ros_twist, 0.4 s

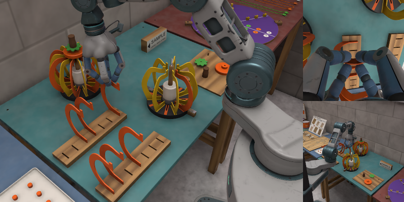R 598 -107 165, -16 6 -99, -40 91 12, 19, tips 0 -19 157, 19 0 158, 0 19 157, -18 0 157. Base. Camera 249 542 748, 22 -70 -69, -95 -30 1

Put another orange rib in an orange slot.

twist: {linear: {x: 0.000, y: 0.000, z: 0.000}, angular: {x: 0.00, y: 0.00, z: 0.00}}
gripper: {position: 0.000}
thumb: {thumb_x: 0.000, thumb_y: 0.018, thumb_z: 0.000}
index: {index_x: -0.023, index_y: 0.000, index_z: 0.000}
middle: {middle_x: 0.000, middle_y: -0.019, middle_z: 0.000}
ring: {ring_x: 0.017, ring_y: 0.000, ring_z: 0.000}
cmd_vel: {linear: {x: 0.000, y: 0.000}, angular: {z: 0.000}}
